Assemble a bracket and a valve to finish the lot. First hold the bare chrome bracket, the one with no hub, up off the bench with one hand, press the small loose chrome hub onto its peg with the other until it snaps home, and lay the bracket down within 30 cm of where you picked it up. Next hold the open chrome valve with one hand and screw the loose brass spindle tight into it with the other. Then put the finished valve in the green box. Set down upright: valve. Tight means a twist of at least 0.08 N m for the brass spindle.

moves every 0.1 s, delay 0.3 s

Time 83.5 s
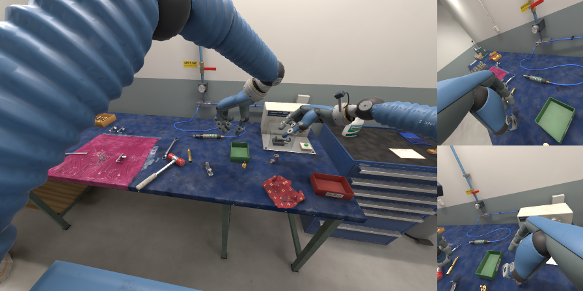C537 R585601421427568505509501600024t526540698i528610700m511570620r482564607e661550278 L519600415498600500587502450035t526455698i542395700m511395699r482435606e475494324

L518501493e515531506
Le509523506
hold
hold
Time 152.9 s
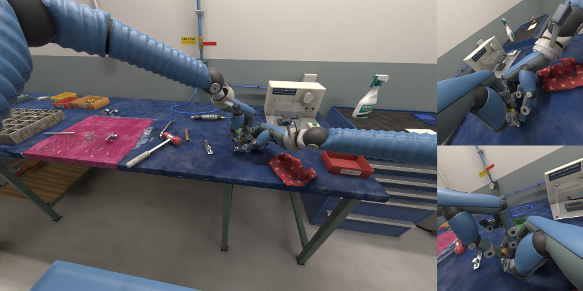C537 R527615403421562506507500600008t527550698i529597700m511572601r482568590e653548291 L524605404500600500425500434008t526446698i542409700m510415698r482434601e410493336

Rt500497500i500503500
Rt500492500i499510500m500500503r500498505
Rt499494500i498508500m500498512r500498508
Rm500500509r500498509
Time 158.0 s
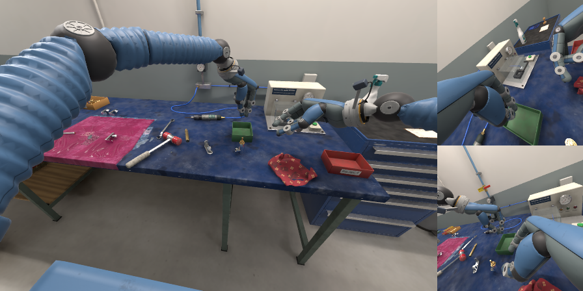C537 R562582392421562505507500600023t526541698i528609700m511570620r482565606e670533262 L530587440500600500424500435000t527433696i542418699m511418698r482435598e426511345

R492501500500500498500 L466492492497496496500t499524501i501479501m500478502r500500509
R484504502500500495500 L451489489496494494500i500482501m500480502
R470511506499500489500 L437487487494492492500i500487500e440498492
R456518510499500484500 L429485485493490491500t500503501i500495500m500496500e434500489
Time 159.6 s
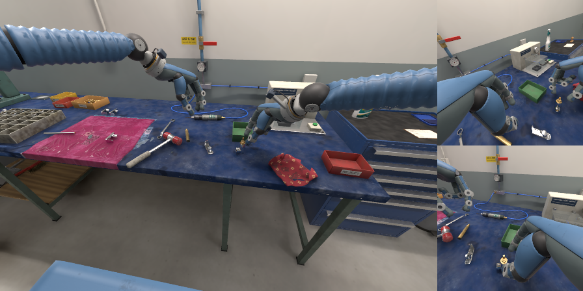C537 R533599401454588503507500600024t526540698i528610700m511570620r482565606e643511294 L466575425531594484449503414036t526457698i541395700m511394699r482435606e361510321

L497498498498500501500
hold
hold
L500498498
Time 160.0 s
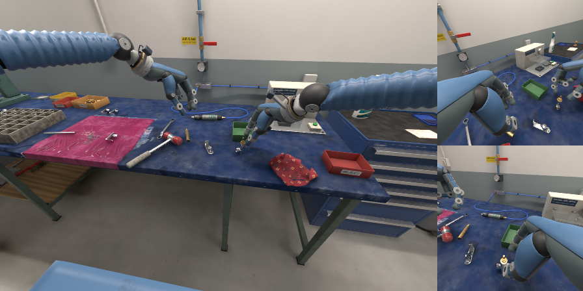C537 R533599401453588504507500600024t526540698i528610700m511570620r482565606e643512294 L461574424534593483452501413036t526456698i541395700m511394699r482435606e357511319

hold
hold
L502497498
R503499498 L503497498
hold
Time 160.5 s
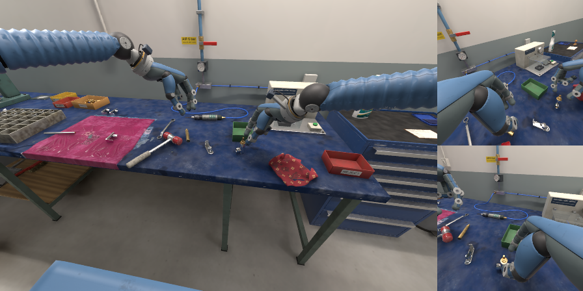C537 R533599401453588504507500600024t526540698i528610700m511570620r482565606e643512294 L461574424533593482451500413036t526456698i541395700m511394699r482435606e358511319

hold
hold
R501498499
hold
hold
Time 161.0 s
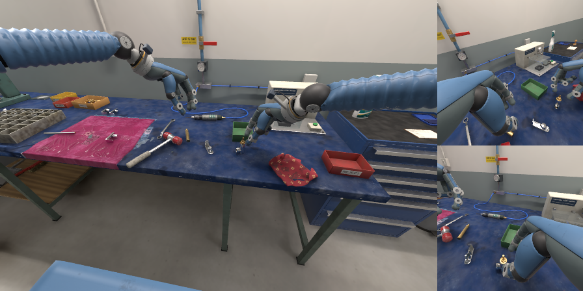C537 R533599401453588504507500600024t526540698i528610700m511570620r482565606e643512293 L461574423533593482451500413036t526456698i541395700m511394699r482435606e358511319

R500500498
R499503498
R496508498
R494512499
R492516499 L501498499
R492518499
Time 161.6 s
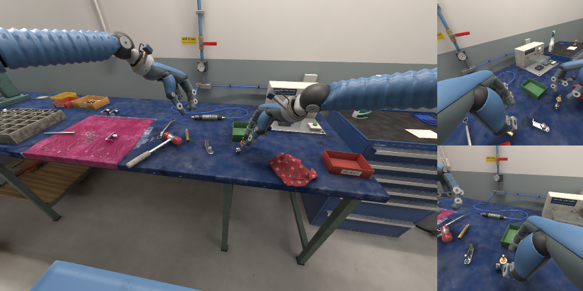C537 R533600401453588504507500600024t526540698i528610700m511570620r482565606e643512294 L461574423533593482451500413036t526456698i541395700m511394699r482435606e358511319

R492519499500500500500
R493517499
R495513499
R496509499
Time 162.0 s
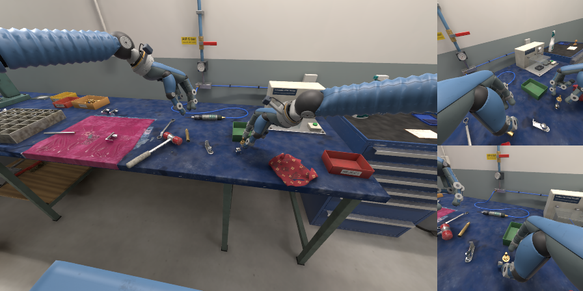C537 R530606401453588503507500600024t526540698i528610700m511570620r482565606e641514296 L461574424533593482451500413036t526456698i541395700m511394699r482435606e358511319

R498505498
hold
R500500498
hold
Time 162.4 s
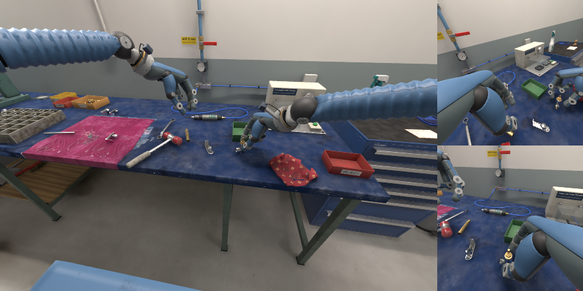C537 R529610401453588503507500600024t526540698i528610700m511570620r482565606e640516298 L461574424533593482451500413036t526456698i541395700m511394699r482435606e358511319

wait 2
Rt500505500i500494500
Rt500506500i500493500
Ri501493500
Rt500505500i501493500
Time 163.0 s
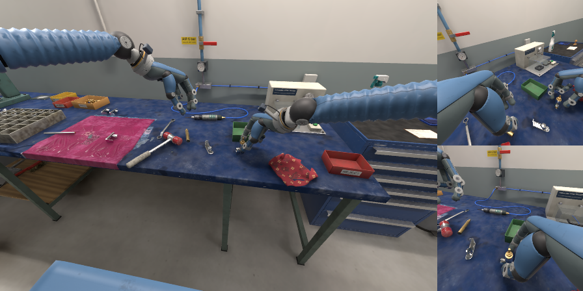C537 R529610401453588503507500600024t526540698i528610700m511570620r482565606e640517298 L461574424533593482451500413036t526456698i541395700m511394699r482435606e358511319

Rt500504500i501493500
Rt500504500i501493500
Rt500505500i500498500
Rt500504499i501494498m500500499
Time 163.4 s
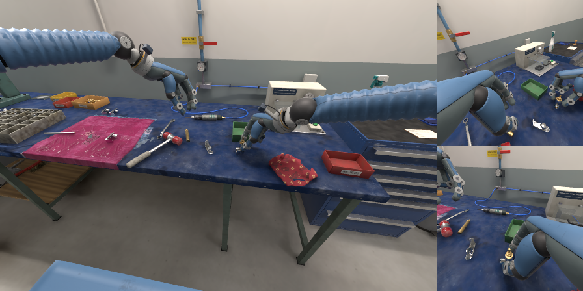C537 R529610401453588503507500600014t527546698i529602700m511570620r482565606e640517298 L461574424533593482451500413036t526456698i541395700m511394699r482435606e358511319

Rt501512496i502486495m500500495r500500496
Rt502520493i504477492m500499495r500500495
Rt502524493i503477492m500499495r500500495
Rt503523493m500500495r500500495
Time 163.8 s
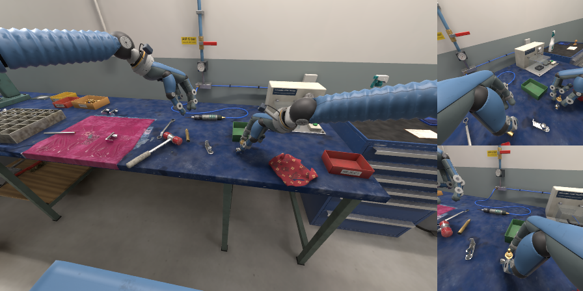C537 R529610401453588503507500600009t527550698i529598701m511570620r482565606e640517298 L461574424533593482451500413036t526456698i541395700m511394699r482435606e358511319

Rm500500495r500500495
Rm500500495r500501496
Rt505522494m500500495r500501496
Rm500500495r500501496
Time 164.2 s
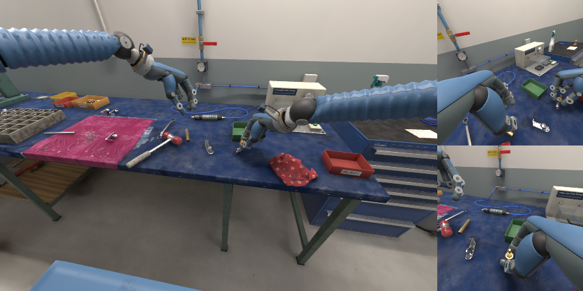C537 R529610401453588503507500600006t525551697i529596700m511570612r482565599e640517298 L461574424533593482451500413036t526456698i541395700m511394699r482435606e358511319

Rm500500495r500501496
hold
Rm500501497r500502497
hold
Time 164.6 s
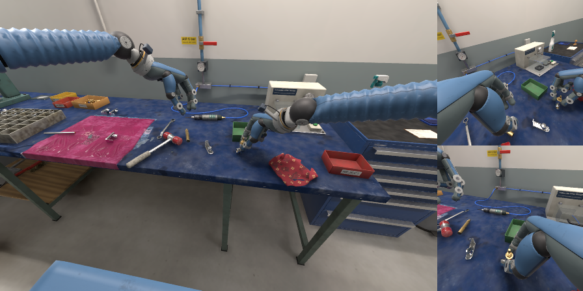C537 R529610401453588503507500600006t525551697i529596700m511570606r482566593e640517298 L461574424533593482451500413036t526456698i541395700m511394699r482435606e358511319

R501496499m500502498
R501493499
R501485499
R501476500e496491500
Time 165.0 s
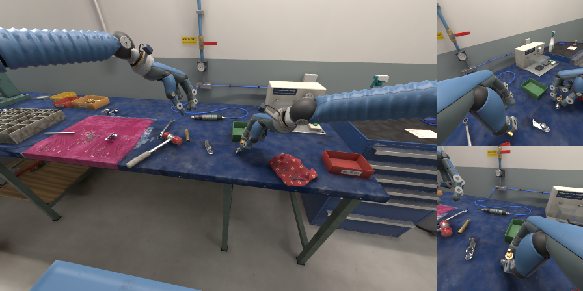C537 R529610401453588503507500600007t525551697i529596700m511571602r482568590e640517298 L461574424533593482451500413036t526456698i541395700m511394699r482435606e358511319

R501464504e495487499 L501498498
R502456510
R504456522
R505463534
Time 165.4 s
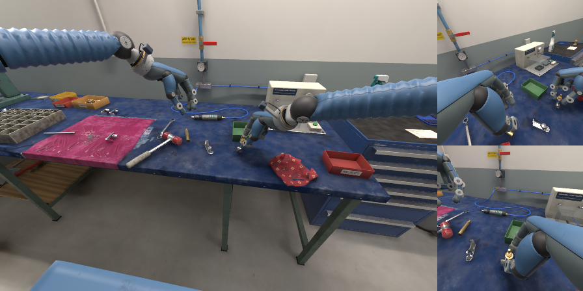C537 R529606401453588504507500600007t525551697i529596700m511572601r482568590e640514297 L461574423533593482451500413036t526456698i541395700m511394699r482435606e358511319

R508476548
R510486559
R511494565
R511497566
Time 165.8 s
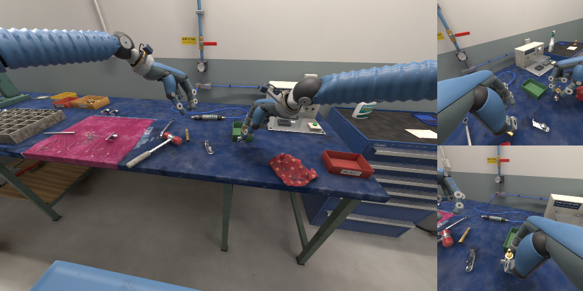C537 R530594409454589503507500600007t525551697i529596700m511572601r482568590e636509299 L461574424533593482451500413036t526456698i541395700m511394699r482435606e358511319

R510502561
R509507552t506522494
R507516537
R506524523
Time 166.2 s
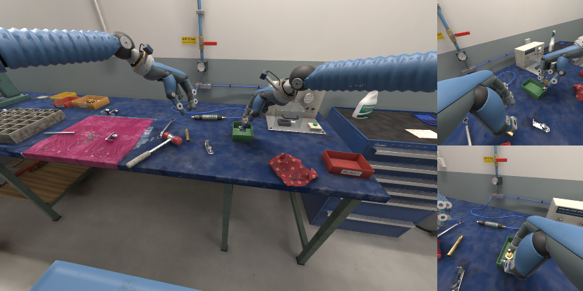C537 R532592428454589500505502600007t525551697i529596700m511572601r482568590e627516307 L461574423533593482451500413036t526456698i541395700m511394699r482435606e358511319

R504528511
R503529504
R501524500
R501518498
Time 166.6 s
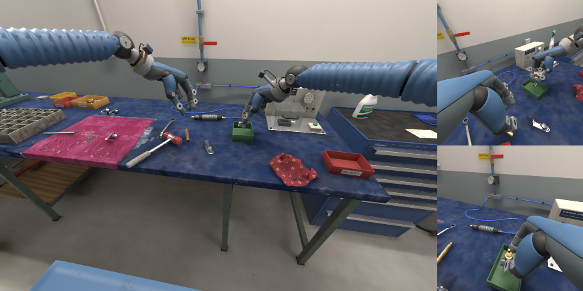C537 R534597440453588501506502600007t526551698i529596700m511572601r482568590e622524312 L461574423533593482451500413036t526456698i541395700m511394699r482435606e358511318

hold
hold
hold
hold
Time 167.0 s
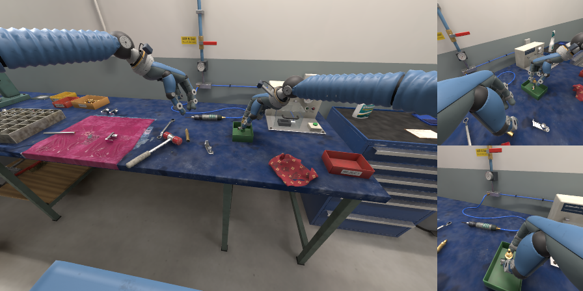C537 R534605441453588503507500600007t526551698i529596700m511572601r482568590e622526313 L461574423533593482451500413036t526456698i541395700m511394699r482435606e358511319

R501499499
R500500499
R500502498
R500503498
R501505498
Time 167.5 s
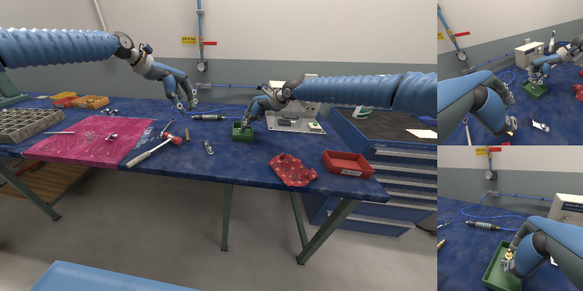C537 R534606442453588503507500600007t526551698i529596700m511572601r482568590e622527313 L461574423533593482451500413036t526456698i541395700m511394699r482435606e358511319

R501505498
R501506498
R501505498
R501504498
